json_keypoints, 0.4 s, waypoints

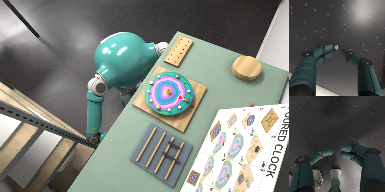R 451 -135 229, 1 1 -100, 0 -100 -1, 15, tips 0 -17 130, 12 16 131, -12 15 131. L 456 480 48, -3 12 -99, -99 12 5, 22, tips 0 20 146, 12 -19 146, -12 -19 146. Base. Camera 777 -152 1594, -41 13 -90, 49 87 -10
{"right": {"points": [449.8, -136.5, 348.9, 450.8, -117.5, 229.1, 450.9, -152.6, 228.7], "thumb": [0.0, -16.7, 129.5], "index": [11.5, 15.6, 130.8], "middle": [-11.5, 15.4, 130.6]}, "left": {"points": [459.7, 466.1, 166.8, 434.8, 482.5, 48.6, 476.5, 477.3, 46.6], "thumb": [0.0, 20.2, 145.7], "index": [11.5, -18.9, 146.4], "middle": [-11.5, -19.1, 146.4]}, "base": [0.0, 0.0, 0.000]}

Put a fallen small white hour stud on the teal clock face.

{"right": {"points": [449.8, -136.7, 349.1, 450.9, -117.6, 229.3, 451.0, -152.7, 228.9], "thumb": [0.0, -17.3, 130.0], "index": [11.5, 16.0, 130.2], "middle": [-11.5, 15.2, 130.2]}, "left": {"points": [459.8, 463.9, 134.5, 435.7, 483.7, 16.7, 476.5, 474.7, 14.3], "index": [11.5, -19.0, 146.4], "middle": [-11.5, -19.2, 146.3]}, "base": [-0.1, 0.0, 0.000]}
